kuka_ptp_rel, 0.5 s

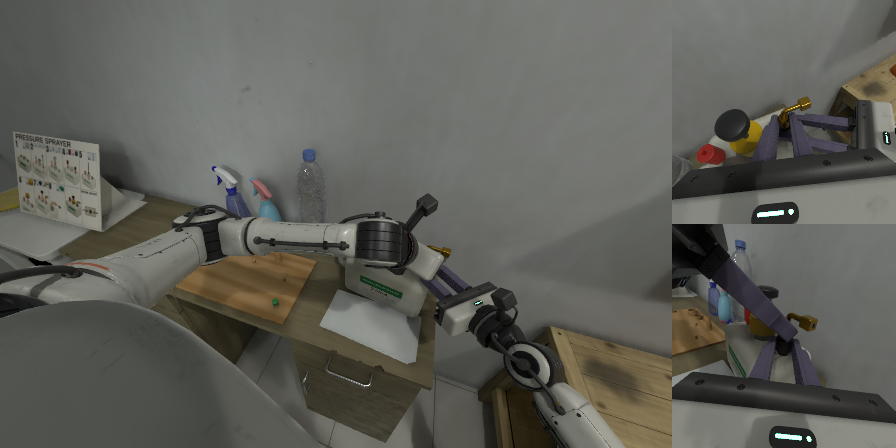R joints 34 18 -55 85 -108 15 -36, 571 107 147, 54 83 -17, 84 -54 0, 29. L joints 55 38 -67 117 23 -77 -118, 567 111 181, 74 -14 -66, -17 -98 1, 20. Torso joints 365. Base. Head 36 40. Camera 137 49 594, 62 44 -64, 58 -81 0

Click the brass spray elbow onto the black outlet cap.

R: PTP_REL {A1 -0.32, A2 0.03, A3 0.28, A4 0.45, A5 -0.84, A6 0.15, A7 0.52}
R: GRIP(0.3)
L: PTP_REL {A1 1.87, A2 0.12, A3 1.11, A4 1.47, A5 2.25, A6 -2.31, A7 -0.45}
L: GRIP(0.0)
